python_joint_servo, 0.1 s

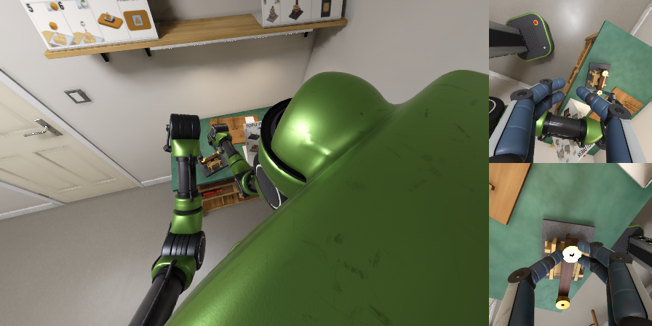R joints 28 20 71 16 -58 153, 584 -466 961, -7 1 -100, -99 9 7, 18, tips 0 -18 145, 12 18 146, -12 17 145. L joints -54 38 93 -21 -96 -154, 467 -249 1258, -1 0 -100, 94 -33 -1, 16, tips 0 17 146, 12 -16 146, -12 -16 147. Torso joints 822. Base. Head -54 57. Camera 76 -61 1814, 32 -43 -84, -81 -59 0
right.servo_j([0.491, 0.349, 1.236, 0.275, -1.014, 2.666])
right.gripper.move(0.018)
right.move_thumb(0.000, -0.018, 0.145)
right.move_index(0.012, 0.018, 0.146)
right.move_middle(-0.012, 0.017, 0.145)
left.servo_j([-0.948, 0.660, 1.616, -0.375, -1.670, -2.684])
left.gripper.move(0.016)
left.move_thumb(0.000, 0.017, 0.146)
left.move_index(0.012, -0.016, 0.146)
left.move_middle(-0.012, -0.016, 0.147)
torso.move(0.822)
base.move(0.000, 0.000, 0.000)
head.move(-0.936, 1.003)

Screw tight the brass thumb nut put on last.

right.servo_j([0.467, 0.335, 1.257, 0.117, -0.968, 2.941])
right.gripper.move(0.003)
right.move_thumb(0.000, -0.006, 0.140)
right.move_index(0.012, 0.006, 0.142)
right.move_middle(-0.012, 0.008, 0.142)
left.servo_j([-0.948, 0.659, 1.617, -0.374, -1.669, -2.684])
left.gripper.move(0.017)
